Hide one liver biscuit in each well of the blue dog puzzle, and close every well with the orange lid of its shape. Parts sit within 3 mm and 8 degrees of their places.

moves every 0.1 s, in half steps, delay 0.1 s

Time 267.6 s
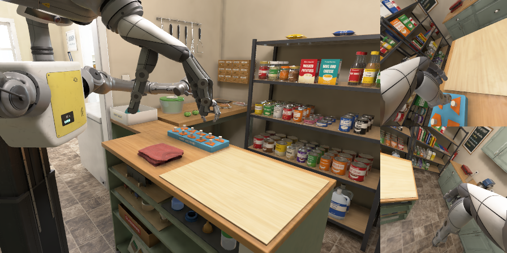C517 R490522349500600500600500498104t509490633i525612635m507613635r489613631e381472316 L526582551507600500403507522038t514476634i526422635m506422635r489456571e421544600

L484498465
L489498479
L495500491
hold
hold
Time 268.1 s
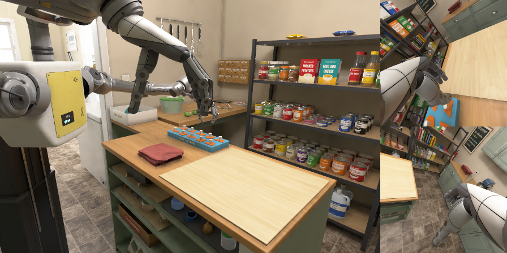C517 R490522349500600500600500498104t509490633i525612635m507613635r489613631e381472316 L523581543507600500403507522038t514476634i526422635m506422635r489456571e422546599

hold
hold
hold
hold
hold
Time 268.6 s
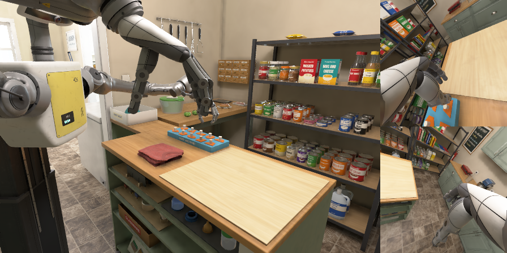C517 R490522349500600500600500498104t509490633i525612635m507613635r489613631e381472316 L523581543507600500403507523038t514476634i526422635m506422635r489456571e422546599

hold
hold
hold
hold
hold
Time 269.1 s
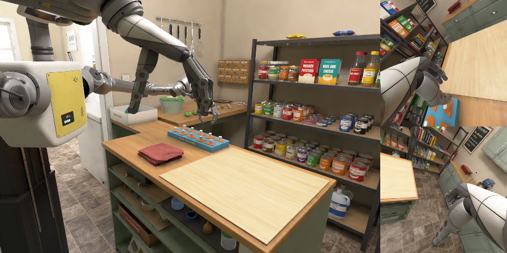C517 R490522349500600500600500498104t509490633i525612635m507613635r489613631e381472316 L523581543507600500403507523038t514476634i526422635m506422635r489456571e422546599

done
